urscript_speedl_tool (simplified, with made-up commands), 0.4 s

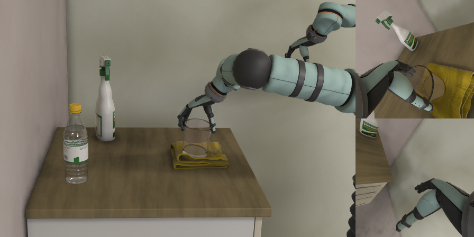R 395 381 1764, 0 100 0, -59 0 81, 81, tips 13 -10 103, 18 89 104, 3 90 105. L 75 525 1560, 1 100 0, 94 -1 -34, 80, tips 13 9 103, 18 -84 105, 3 -81 106. Camera 627, 1 30 95, 100 -3 0

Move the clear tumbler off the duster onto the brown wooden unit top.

right: speedl(in_tool([0.000, 0.000, 0.000, 0.00, 0.00, 0.00]), a=5)
right: rq_move(0)
right: set_thumb([0.000, 0.000, 0.000])
right: set_index([0.000, 0.000, 0.000])
right: set_middle([0.000, 0.000, 0.000])
left: speedl(in_tool([0.005, -0.013, -0.024, -0.14, -0.09, 0.00]), a=5)
left: rq_move(50)
left: set_thumb([0.000, 0.000, 0.000])
left: set_index([0.000, 0.000, 0.000])
left: set_middle([0.000, 0.000, 0.000])
